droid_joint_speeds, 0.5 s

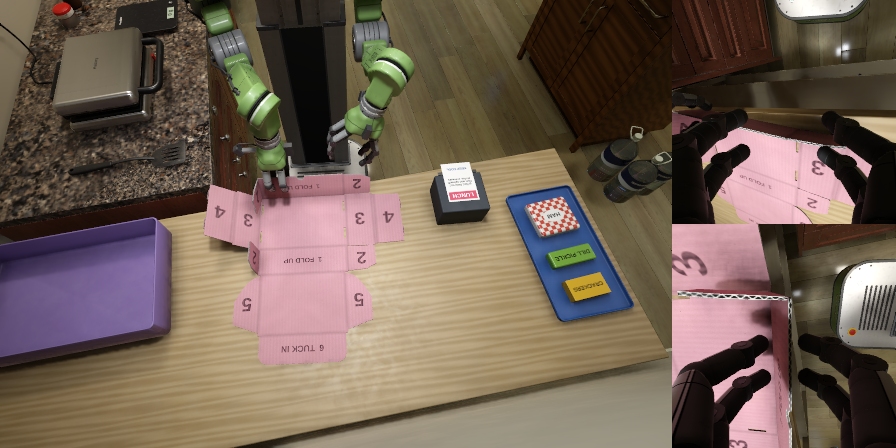R joints -22 -32 87 58 126 136 -31, 447 -64 58, 11 -1 -99, -99 -1 -11, 25, tips 18 -21 147, 18 20 146, -18 21 147, -18 -21 147. L joints 4 -41 81 84 136 159 29, 406 123 110, 10 -38 -92, 3 93 -37, 65, tips 19 41 147, 18 -40 146, -18 -40 147, -18 41 146. Torso joints 709. Base. Camera 987 109 897, -43 -3 -90, 3 100 -4

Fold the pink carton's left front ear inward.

[0.03, -0.01, -0.01, 0.01, 0.01, -0.01, -0.02, 0.87, 0.000, 0.009, 0.001, 0.000, -0.008, 0.001, 0.000, -0.009, 0.002, 0.000, 0.011, 0.000, -0.04, 0.04, -0.03, 0.00, 0.00, 0.00, 0.04, 0.48, 0.000, 0.000, 0.000, 0.000, 0.000, 0.000, 0.000, 0.000, 0.000, 0.000, 0.000, 0.000, 0.000, 0.000, 0.000, 0.000]
